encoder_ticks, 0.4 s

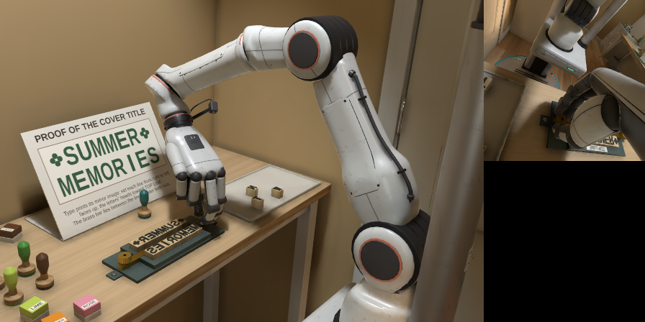R joints 0 26 90 -34 124 149, 503 14 39, 1 1 -100, -97 25 0, 17, tips 22 48 177, 35 85 179, 9 87 179, -14 60 81, -31 59 74. Torso joints 372. Base. Camera -209 731 571, 60 -71 -37, -75 -66 5
2050,2340,3072,1658,3464,3746,17,22,48,177,35,85,179,9,87,179,-14,60,81,-31,59,74,372,0,0,2048

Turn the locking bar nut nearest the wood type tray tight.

1918,2283,3139,1426,3411,3379,24,21,44,177,35,91,179,9,91,178,-14,60,80,-31,59,72,372,0,0,2048
